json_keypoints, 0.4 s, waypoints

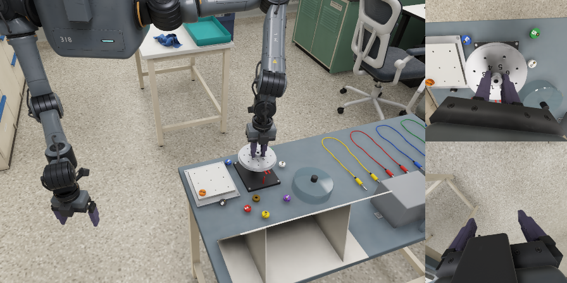R 463 -3 857, 0 0 -100, 0 -100 0, 94. L 186 566 929, 0 0 -100, -17 99 0, 25. Base. Camera 1034 444 1717, -75 -4 -66, -6 100 1
{"right": {"points": [463.1, -2.5, 976.8, 463.2, 54.5, 856.8, 463.2, -59.5, 856.8]}, "left": {"points": [186.1, 566.0, 1048.8, 182.3, 587.8, 928.8, 190.1, 543.5, 928.9]}, "base": [0.0, 0.0, 0.000]}

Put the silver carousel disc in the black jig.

{"right": {"points": [463.2, -2.1, 976.9, 463.2, 54.9, 856.9, 463.2, -59.1, 856.9]}, "left": {"points": [171.7, 562.4, 1045.4, 171.0, 572.9, 925.4, 174.0, 552.6, 925.4]}, "base": [-0.1, 0.0, 0.000]}
